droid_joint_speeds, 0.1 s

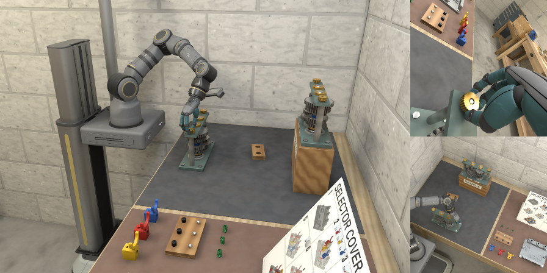R joints 127 -51 95 110 15 65 83, 388 -168 984, 0 0 -100, -47 -88 1, 14, tips 11 25 103, 22 57 105, 4 47 103. Torso joints 555. Base. Camera 680 -1293 1478, -19 89 -41, 98 21 0

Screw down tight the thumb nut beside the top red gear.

[0.01, -0.01, 0.01, -0.03, 0.01, 0.02, 0.01, 1.00, -0.014, -0.090, 0.077, 0.013, 0.059, 0.047, -0.005, 0.021, 0.013, 0.000, 0.000, 0.000, 0.00]
